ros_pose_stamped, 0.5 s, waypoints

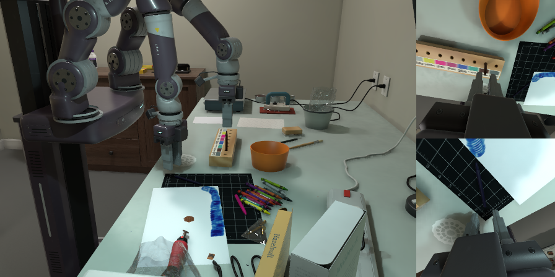R 315 -166 47, -1 0 -100, -42 -91 0, 30. L 462 -25 132, 0 1 -100, 1 -100 -1, 16. Base. Camera 539 -1031 442, -13 93 -34, 99 13 -1
right_pose: {position: {x: 0.3146, y: -0.1662, z: 0.0472}, orientation: {x: -0.976, y: 0.217, z: 0.004, w: 0.000}}
right_gripper: {position: 0.0298}
left_pose: {position: {x: 0.4618, y: -0.0248, z: 0.1317}, orientation: {x: -1.000, y: -0.004, z: 0.001, w: 0.003}}
left_gripper: {position: 0.0156}
base: {forward: 0.0000, left: 0.0000, turn_left: 0.000}

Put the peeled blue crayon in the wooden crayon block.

right_pose: {position: {x: 0.3210, y: -0.1689, z: 0.0140}, orientation: {x: -0.976, y: 0.216, z: 0.002, w: 0.000}}
left_pose: {position: {x: 0.4619, y: -0.0247, z: 0.1317}, orientation: {x: -1.000, y: -0.004, z: 0.002, w: 0.004}}
base: {forward: -0.0001, left: 0.0000, turn_left: 0.000}
